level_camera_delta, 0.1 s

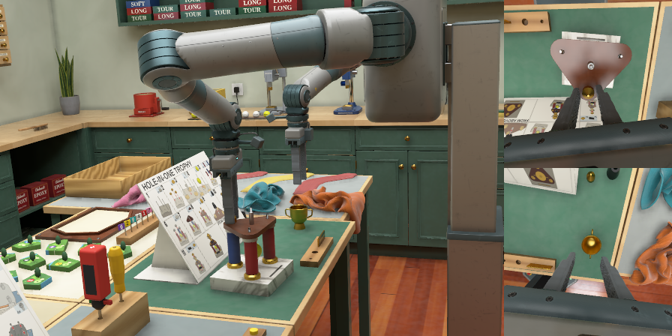R 122 474 1917, 0 100 0, 33 0 94, 52. L -80 472 1544, 0 100 0, -21 0 -98, 34. Base. Camera 642, -1 22 98, 100 6 0

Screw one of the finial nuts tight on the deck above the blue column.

R500500500 L499501500500424501500 B500500500
